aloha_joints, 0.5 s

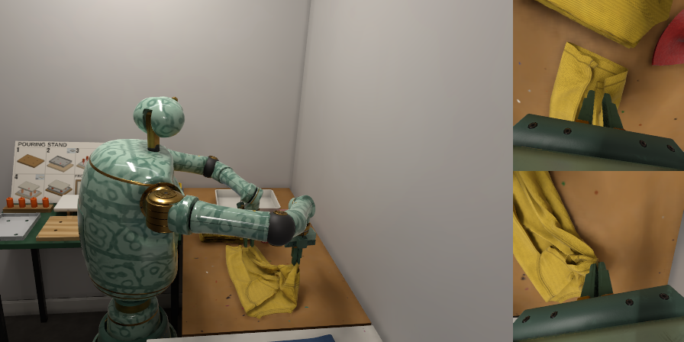R joints 98 34 -101 88 -119 94 -58, 540 -184 99, 0 0 -100, 99 -11 0, 3. L joints 82 20 -89 98 106 -104 16, 451 41 56, 0 -2 -100, 100 -9 0, 16. Torso joints 297. Base. Camera -102 -1266 878, 37 86 -34, 93 -37 7
[1.426, 0.349, -1.558, 1.710, 1.854, -1.818, 0.275, 0.14, 1.702, 0.600, -1.756, 1.534, -2.077, 1.640, -1.013, 0.02, 0.297, 0.000, 0.000, 0.000]

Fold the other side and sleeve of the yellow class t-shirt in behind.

[1.374, 0.365, -1.570, 1.743, 1.732, -1.762, 0.317, 0.14, 1.702, 0.600, -1.755, 1.534, -2.077, 1.640, -1.012, 0.00, 0.297, 0.000, 0.000, 0.001]
